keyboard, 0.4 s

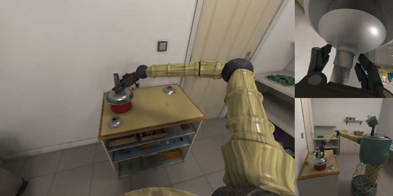R -215 435 696, -81 58 11, -15 -1 -99, 78. Base. Camera 630, 0 61 79, 100 0 0

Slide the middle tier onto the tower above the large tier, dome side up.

> d26 r16 s2
